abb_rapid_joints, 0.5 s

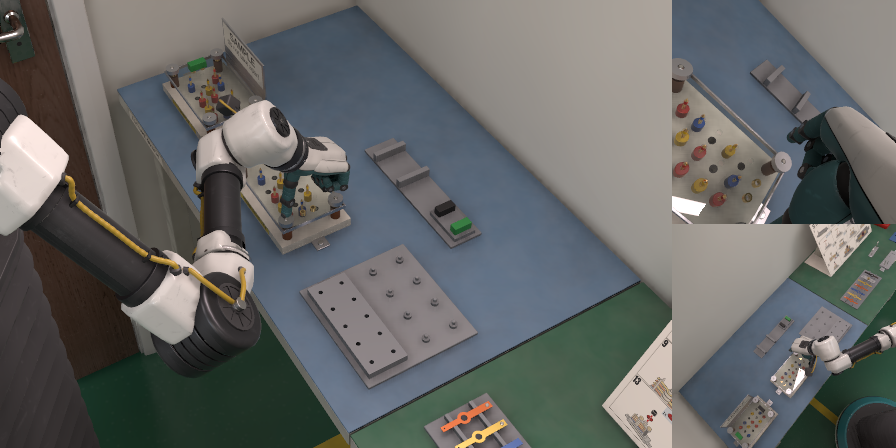R joints -13 41 107 8 -70 60, 382 -477 83, 0 0 -100, 72 -69 0, 67, tips 15 -9 124, 15 102 125, 6 43 74, -10 40 66, -21 39 59. Torso joints 447. Base. Camera -648 -618 1145, 67 7 -74, 10 -99 -1
MoveAbsJ [-12.5,41.0,106.9,8.1,-70.0,60.5], vmax, fine, tool0;
g_MoveTo 66.6;
Set_thumb [15.3,-9.0,123.8];
Set_index [15.0,101.8,124.9];
Set_middle [6.1,43.5,74.2];
Set_ring [-9.7,40.0,65.6];
Set_little [-21.2,39.4,59.3];
Set_torso [446.6];
Set_base [0.0,0.0,0.0];

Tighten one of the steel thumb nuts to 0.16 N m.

MoveAbsJ [-8.1,39.6,103.9,13.8,-64.9,45.0], vmax, fine, tool0;
g_MoveTo 51.0;
Set_thumb [14.9,2.4,123.8];
Set_index [15.2,90.3,125.1];
Set_middle [6.0,43.5,74.3];
Set_ring [-9.8,39.9,65.6];
Set_little [-20.9,39.1,59.0];
